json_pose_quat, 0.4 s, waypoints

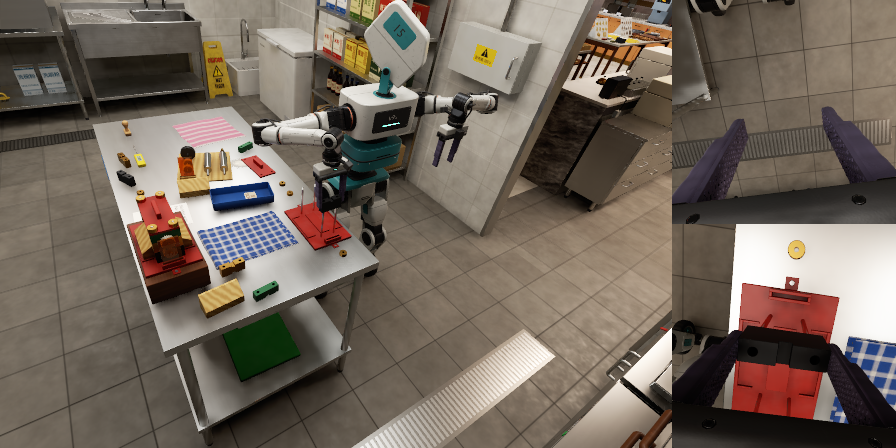R 320 -407 183, 4 5 -100, -1 -100 -5, 88. L 372 125 263, 0 0 -100, -1 100 0, 80. Base. Camera 1237 -1081 1005, -61 48 -63, 54 83 10
{"right": {"position": [0.320, -0.407, 0.183], "rotation": [0.023, -1.000, 0.006, -0.019], "gripper": 0.088}, "left": {"position": [0.372, 0.125, 0.263], "rotation": [0.002, 0.004, -1.000, 0.001], "gripper": 0.080}, "base": [0.000, 0.000, 0.000]}

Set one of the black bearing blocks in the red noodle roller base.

{"right": {"position": [0.319, -0.407, 0.175], "gripper": 0.078}}
